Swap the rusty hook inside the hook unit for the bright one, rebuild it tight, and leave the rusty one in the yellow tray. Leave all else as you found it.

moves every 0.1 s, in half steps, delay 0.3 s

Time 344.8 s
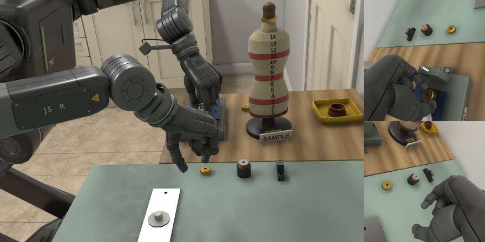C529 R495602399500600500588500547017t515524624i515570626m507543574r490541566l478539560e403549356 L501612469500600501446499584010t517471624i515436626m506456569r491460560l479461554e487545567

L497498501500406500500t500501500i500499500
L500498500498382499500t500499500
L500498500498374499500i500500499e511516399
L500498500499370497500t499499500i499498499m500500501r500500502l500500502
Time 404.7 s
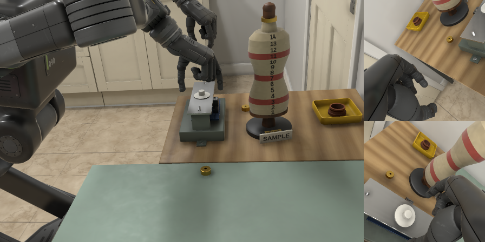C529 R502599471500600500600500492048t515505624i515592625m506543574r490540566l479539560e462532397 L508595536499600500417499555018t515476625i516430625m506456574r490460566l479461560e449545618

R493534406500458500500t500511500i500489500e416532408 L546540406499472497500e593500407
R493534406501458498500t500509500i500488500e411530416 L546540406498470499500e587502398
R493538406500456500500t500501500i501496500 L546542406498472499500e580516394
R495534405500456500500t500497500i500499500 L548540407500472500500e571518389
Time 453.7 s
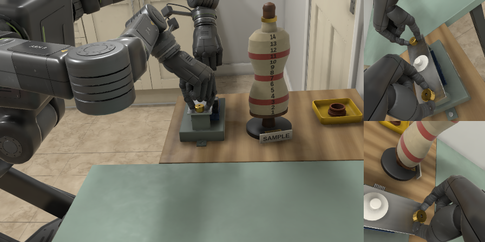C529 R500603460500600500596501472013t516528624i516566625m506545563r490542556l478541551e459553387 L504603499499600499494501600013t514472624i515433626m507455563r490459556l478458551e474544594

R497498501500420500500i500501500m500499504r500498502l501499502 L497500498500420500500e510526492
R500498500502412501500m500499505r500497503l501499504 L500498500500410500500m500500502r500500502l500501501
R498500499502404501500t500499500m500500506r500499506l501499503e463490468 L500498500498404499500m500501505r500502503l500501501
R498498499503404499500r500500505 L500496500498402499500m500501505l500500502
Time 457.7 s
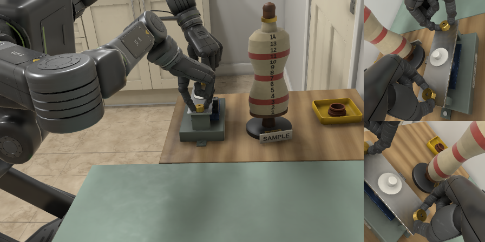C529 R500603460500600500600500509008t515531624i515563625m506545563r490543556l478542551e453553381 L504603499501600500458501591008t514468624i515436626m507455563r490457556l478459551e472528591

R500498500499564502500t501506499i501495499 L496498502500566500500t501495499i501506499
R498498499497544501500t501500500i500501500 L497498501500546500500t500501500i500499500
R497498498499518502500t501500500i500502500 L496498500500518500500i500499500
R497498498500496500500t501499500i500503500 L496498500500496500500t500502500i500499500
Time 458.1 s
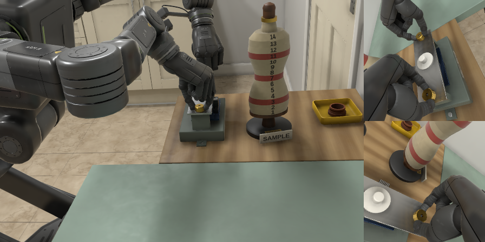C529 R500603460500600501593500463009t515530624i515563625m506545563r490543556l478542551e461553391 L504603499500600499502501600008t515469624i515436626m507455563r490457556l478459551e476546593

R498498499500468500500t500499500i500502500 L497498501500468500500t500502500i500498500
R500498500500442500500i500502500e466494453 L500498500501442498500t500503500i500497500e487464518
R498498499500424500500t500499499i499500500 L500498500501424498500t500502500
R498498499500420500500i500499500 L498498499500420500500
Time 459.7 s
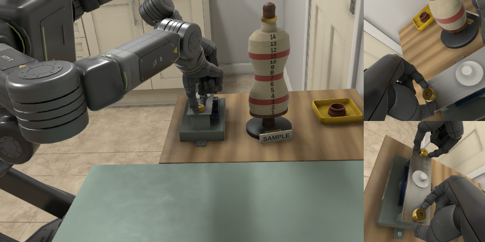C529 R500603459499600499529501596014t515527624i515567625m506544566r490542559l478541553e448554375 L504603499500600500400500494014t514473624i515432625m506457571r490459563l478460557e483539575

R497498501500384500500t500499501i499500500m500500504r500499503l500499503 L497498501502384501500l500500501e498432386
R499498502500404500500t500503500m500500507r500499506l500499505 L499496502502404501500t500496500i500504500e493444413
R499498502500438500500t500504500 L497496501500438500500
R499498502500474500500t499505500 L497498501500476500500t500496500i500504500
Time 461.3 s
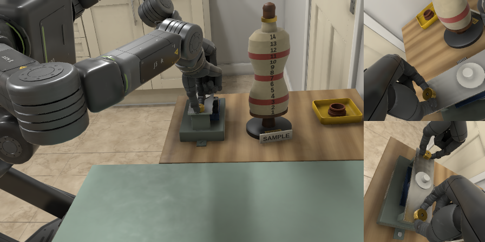C529 R499603460500600499552501586006t515532624i516564625m506543569r490541561l479540556e446553373 L504603499500600500402500520007t519468624i515436626m507456568r491460561l480461554e479527578

R502498501500588500500m500500497r500501497l500501498 L500498504499586502500e472482537
R502498501500580500500 L498498503499580502500t494490497m500500497
R501498498498574499500 L501498503500572500500i503516495m500499498r499499499l500499499e491504518
R501498498498568499500m500501498r499501499l500501498 L503498502498566499500e504548524
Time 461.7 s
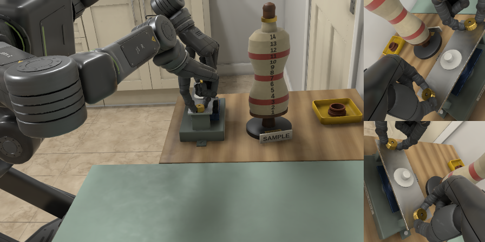C529 R499603460499600500590501543006t516532624i516564625m506544566r490541559l479540554e448552375 L504603499500600500429500570007t518467624i515436626m507456565r491459557l479460552e473527589

R500498500498570499500 L503498502499568502500e511586528
R502498501500574500500 L504498505500574500500t493491497r500499499l500499500e516608519
R503498499499578502500t501512496i501490497m500501500r500501499 L504498505500578500500i502512496e520610503
R501498498500566500500t501506499i500496499 L502498504499566502500t497496499i501506499
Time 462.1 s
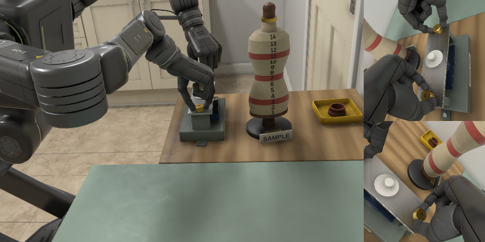C529 R499603460500600500600500499007t516532624i515564625m506544563r490542557l478542551e455552383 L504603498500600500467501595006t519467624i516438625m507455563r490459557l479459551e473533592

R498498499498546499500t502501500i500501500m500500501r500499500 L501498503499544502500t501499500i500501500r500501500l500501500
R498498499500524500500t502500500i500502500m500499500r500499501 L500498500499524502500t501501500i500500499
Ri500503500l500500501 Lt499502500i500500499
Li500499500
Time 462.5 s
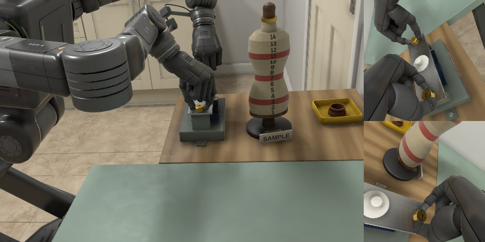C529 R500603460500600500591500458010t513530624i515564625m506545563r490542556l478542551e462552392 L504603499500600499508501600008t520468624i516436626m507455563r490458556l478458551e476548592

Ri500500501 L497498501502500501500t499502500i500499500
Rt502502499i500498500
R498498499500498500500t502502499 L498498499502498501500
R498498499500490500500t502503499 L498498499500490500500
R498498499500476500500t502503499 L498498499500476500500t500499500
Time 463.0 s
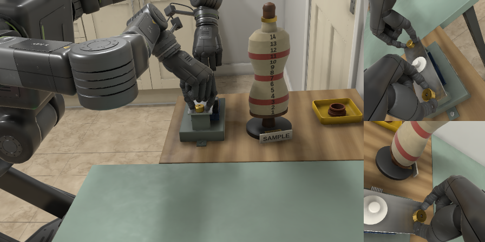C529 R500603460500600500589500454011t515528624i515566625m506544563r490542557l478542552e463552393 L504603499500600499513501599012t519471624i516434625m507455563r490459556l478459551e476548592

R498498499500452500500 L497498501501450498500t499500500m500501503r500501502l501500502
R498498499500430500500 L497498501501430498500t498501500i500499500m500501505r500501504l501502502
R498498499500418500500e451496439 L497498501500418500500r500500503l501501502
R498498499500416500500t500503500 L497498498500418500500r500500502l500500502e494478506
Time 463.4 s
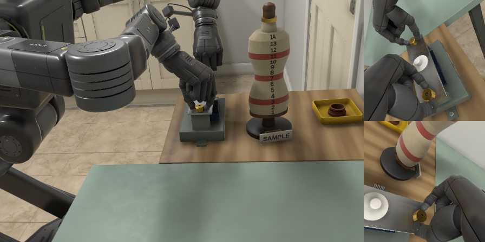C529 R500603460499600500595501468011t516529624i515565625m506544563r490542557l478542552e461552390 L504603499500600500497500600012t519471624i516434625m507455563r490459557l478459551e475547593

R498498499500414500500 L497498498500416500500i500501500l500500501e504514498
R498498499502408501500t499503500 L498498499500408500500r500500501l500500501e514530485
R498498499503404499500 L500496500498402499500
R498498499503404499500t498503499 L501496498498402499500
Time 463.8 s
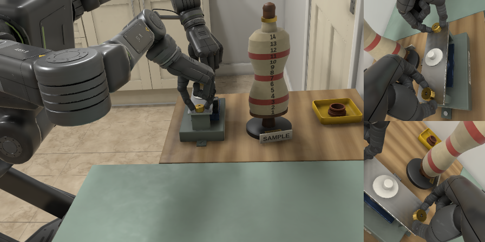C529 R500603460499600499598501520010t518530624i515565625m506544563r490542557l478542552e452552379 L504604499500600500448500585013t518472624i516433625m507456568r490460560l478460554e473543595

R500498500503416499500m500499511r500499509l501497508 L501496498498414499500t497498500i499500500m499501507r500500506l500500505
R499498502503438499500t499507499i501493499m500499509r500499507l501498506 L500498500500438500500t497496500
R499498502501466498500t501511497i502488497m500500504r500500502l501499502 L499498502500466500500
R499498502500492500500t501512497i502488497m500500497 L499498502501492498500t500499500
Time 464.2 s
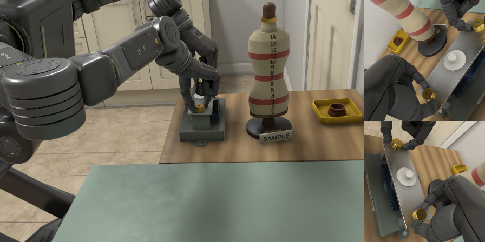C529 R500603459500600499569501572009t516531624i515566625m506543565r490541559l478541553e445552373 L504603499500600499409501540012t517472624i516433625m507456569r490460562l478461555e478546588

R498498503500518500500t500513496i502487496 L499498502500518500500t500497499i500505499m500499500r500500499
R498498503500552500500m500500497r500500497l501501498e503510502 L499500502500552500500t500493498i501510498m500500498r500500497l501500498e478498538
R497498501498578499500m500500497l500501498 L499498502500580500500t501488496i502514496m500500497
R499498502500594500500t502513496m500500497r500501497l500501498 L499498502500594500500t501487496i502513496m500500497r500500497l501500497
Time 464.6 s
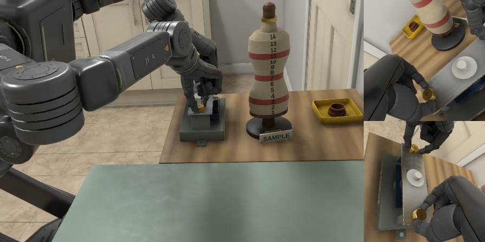C529 R500603459500600500561500579006t517532624i516564625m507543568r490541561l479540555e445553373 L504603498501600500405501530010t515470624i515433625m506457574r490460566l478461559e480546586

R500498500500596500500 L498498503500596500500i502513496m500500497r500500497e473494540
R500498500500592500500t504513496m500501498r500501498l500501498 L497498501499592502500t498488497m500500497r500500497l501500498
R500498500498588499500 L498496499498588499500t497489497m500500497r500500497l500500498
R499498502498588499500e558492562 L498498499497588501500m500500497r500500497l500500498
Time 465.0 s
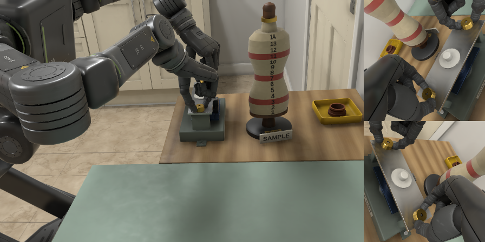C529 R500603460499600500593501536007t514532624i516564625m507543565r490542558l479541553e449554376 L504604499500600500434500575006t518467623i515435625m506457571r490460562l479461556e474546594

R500498500500588500500t505514496i501489497m500501499r500501498l500500499e557484568 L499498502497586501500
R500496500500580500500t504508498i500494498r500501499 L498498499498580499500t498493498i501508498
R500498500500558500500t502502500i500499500m500500501r500500501l500500501 L500496500498558499500t499499500i500501500m500500501r500500501l500500501
R501498503500534500500t501499500i500501500m500499501r500499501l500500501 L500496500500534500500t499501500i500499500
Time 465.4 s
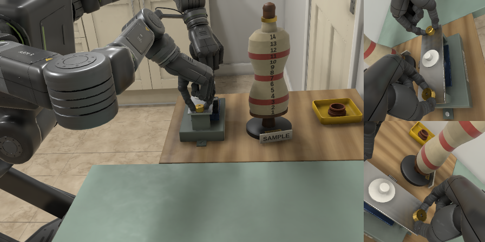C529 R500603460500600500598500480007t513531624i516563625m507544563r490542557l478542551e459553387 L504603499499600500485500599006t518467624i515436625m506457567r491460559l479461554e474548595

R499498502t502499500i500502500 L500498500500516500500t498502500i500497500
R497498501499504502500 Lm500500501
L498498499
Ri500499500
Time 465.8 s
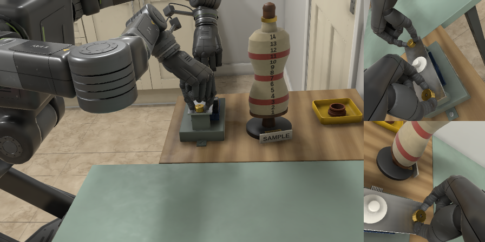C529 R500603460500600500589500454010t513528624i516564625m507544564r490542557l478542552e463553393 L504603499499600499512501599009t518469624i515434625m506457568r491460560l479461555e476551592

Rt501501500 L498498499500498500500i500501500
R500498500500484500500 L498498499501484498500
R499498502500464500500 L500498500501464498500
R498498499500442500500t501501499 L499498502501442498500e485466517
R498498499500430500500 L497498501500428500500
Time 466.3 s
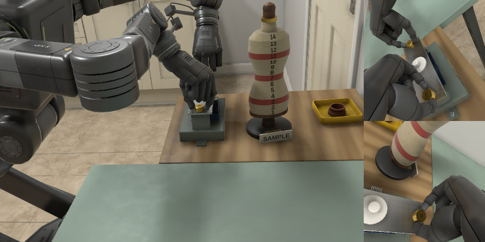C529 R500603460500600500589500454010t514528624i516564625m507544564r490542557l478542552e463553393 L504603499499600499512501599010t518470624i515433625m506457568r491460560l479460555e476551592

R497498498500424500500t501503499i500501500m500500510r500498509l501497508 L497498501500424500500t498499500i500499500m500500506r499500506l500500505
R498498499501438498500t501511498i501492498m500500509r500499507l501498506 L498498499499438502500t498497500
R498498499503460499500t501519495i502484495m500501504r500500503l501499502e472498469 L498498499499460502500t498497500i500499500
R500498500503486499500t502521493i503480493m500500497r500500497 L498498499500486500500t499501500e501490498
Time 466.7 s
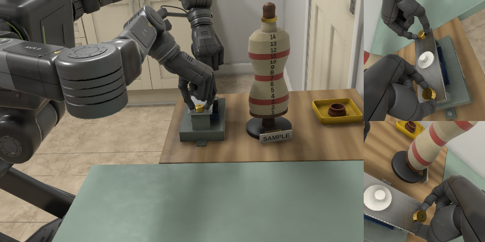C529 R500603460499600499599501490011t515528624i516564625m507543564r490542557l478542552e456553384 L504603499500600500475500597010t517470624i515433625m506457569r491460560l479461555e473545596

R500498500500506500500t501521493i503482494r500500497 L499498502500506500500t500493498i501507499m500499499r500500499l501500499
R500498500500534500500i503482494m500500497r500500497l501501498 L500496500501534498500t501485495i502516496m500500497r500500497l501500497
R499498502500562500500m500500497r500500497l500501498 L500498500500560500500t502478492i503521493m500500497
R499498502500580500500m500500497l500501498e551498562 L498498499500580500500t502480493m500500497r500500497l501500497
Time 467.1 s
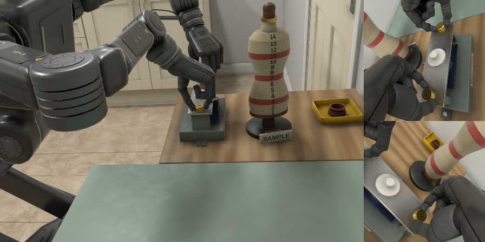C529 R500603460500600500599500513007t516531624i516563624m507543569r490540561l479540556e453552380 L504603499500600500454500589010t515470624i515432625m506457574r490460566l478461560e473543596

R500498500500586500500t504521492m500500497r500501497l500500498 L498498499499586502500t500480493i503520493m500500497r500500497l501500498
R499498497498564499500 L497496498498566499500m500500497l501500498
R498498496498534499500t508522493m500501498l500501498 L497496498498534499500t497481493m500500497r500500497l500500498
Lm500500497l500500498
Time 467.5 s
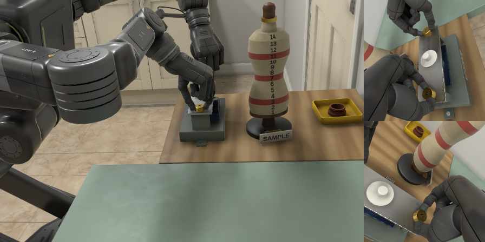C529 R500603460499600500597501474006t511531624i516562624m507543566r491540559l479541553e461552390 L505603499500600500491500600006t518467624i515435625m507456571r490460563l479460556e475548593

R498498499t510522493m500501499r499501499 Lm500500497r500499497l500500498
hold
Rt505513496i501490497r500501500 Lt497488496i502511497r500500499
Rt500502500i500498500r501500500 Lt499498500i500502500m500500501r500501501l500500501
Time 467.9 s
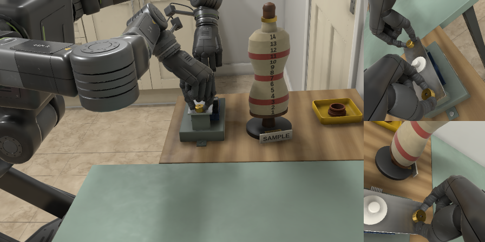C529 R500603459500600500589500454007t512531624i516562624m507544563r491541557l478542551e463553393 L504603499499600499513501599006t519467624i515436625m507456567r490460559l479460554e476550592

R499496502t500499500i500501500 L500496500t500501500i500499500
Rt500499500i500501500r500499500 Lt500501500i500499500
R497490501t501501500i500500499 L499490502t499499499i500501499m500500501
R497474498t501501500i500500499e498480496 L496472507501496498500t499499500i500500499
R493462493500494500500t501495499i500505500m500499501r500500501l500499501e491464488 L489456517500490500500t499505500i500495500r500500501
R485462486500480500500t503489500i500511501m500499505r500499502l500498504e477466469 L479452534500476500500t498511500i500489500m500500502r500500503l500500502
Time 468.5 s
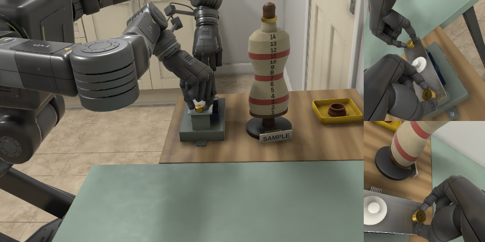C529 R500603460500600500589500454010t511529624i516564625m507545563r491542556l478542551e463553393 L504603499500600499513501599009t520469624i515434625m507456566r490461559l478460554e476550592

R477472481500466500500t503490500i500509501m500500506r500499506l500499503e464480452 L470456548500464500500t497511500i500492501m500501504r500499504l501501504
R473476476500460500500i499505501m499500506r499499505l501499505e454490441 L466460554500458500500m499500506r500500503
R472478473500458500500t501499500i499502500m499500506e450496441 L465462556500456500500t498503500r500500502l501500503
R473478471502458501500m500500505r500500502l500499504e442494438 L467462557500456500500m500499503r500500502
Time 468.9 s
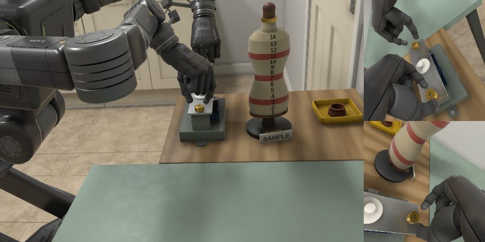C529 R498597458500600500592500461020t513522624i516571625m507544566r491541558l478540553e460547389 L502596503500600499503501600019t518476624i515428625m507457568r490461561l478460555e471545599

R473480471502458501500m500500503r500500502l500499502 L466462559502456501500
R472478473500458500500m500500502r500500502l500500502 L466464559502458501500m500500501l500500501
R472478473500458500500r500500502 L467464557502458501500r500499501
R472478473500458500500r500500502 L470466552500462500500
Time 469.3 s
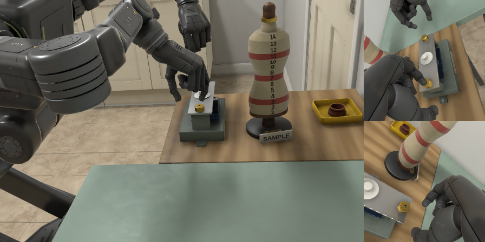C529 R494594453500600500599500487024t514519624i515574625m506544573r490540563l479539558e450546377 L496589514501600499475501597024t516480624i515426625m506457573r490461564l479461559e459541610

R473478471500460500500 L476472542500470500500
R473480471500458500500 L485484524500482500500
R473480471500458500500
R473480471502458501500
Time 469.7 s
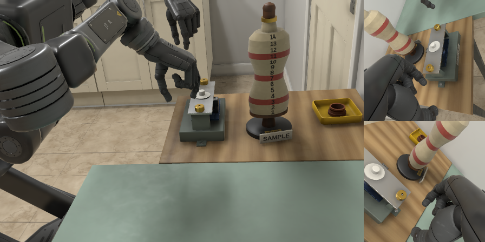C529 R489590448500600500599500514024t514520624i515575625m506543574r490540565l479539559e438547368 L490583524500600499450501587024t515480624i515426625m506457574r490460566l479461559e448541618

R473480471502458501500
R472478473500458500500
R472478473500458500500
R474478474500460500500
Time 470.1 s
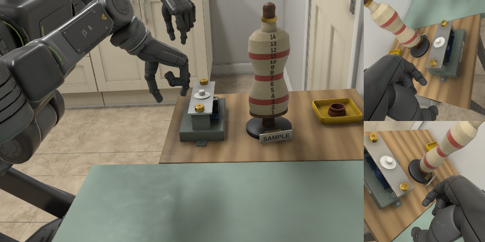C529 R484586443500600500592500540024t514520624i515575625m506543574r490540566l479539559e425548362 L489582526500600499446501584024t515480624i515426625m506457574r490460566l479461559e446541619

R478482479500466500500
R487488487500478500500
hold
hold
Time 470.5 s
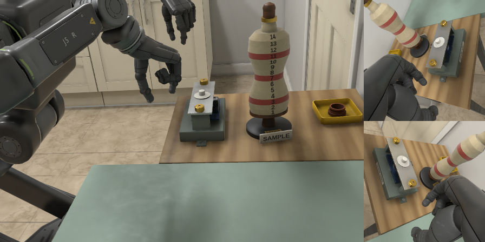C529 R479582438500600500578500563024t514520624i515575625m506543574r490540566l479539559e416549358 L489582526500600499446501584024t515480624i515426625m506457574r490460566l479461559e447541619

hold
R497498501
hold
R497498501
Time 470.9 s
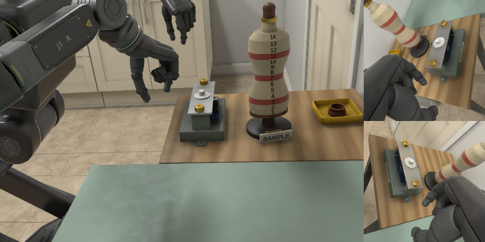C529 R478581437500600500573500568024t514520624i515575625m506543574r490540566l479539559e416549358 L489582526500600499446501584024t515480624i515426625m506457574r490460566l479461559e447541619

hold
hold
hold
hold
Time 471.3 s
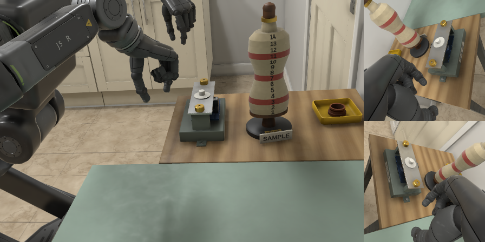C529 R478581437500600500573500568024t514520624i515575625m506543574r490540566l479539559e415549358 L489582526500600499446501584024t515480624i515426625m506457574r490460566l479461559e447541619

hold
hold
hold
hold
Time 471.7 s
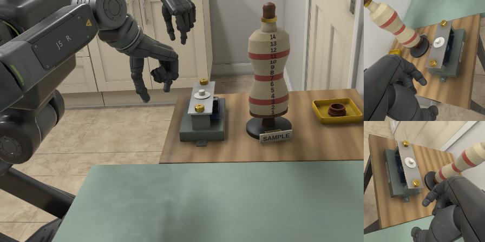C529 R478581437500600500573500568024t514520624i515575625m506543574r490540566l479539559e415549358 L489582526500600499446501584024t515480624i515426625m506457574r490460566l479461559e447541619

done
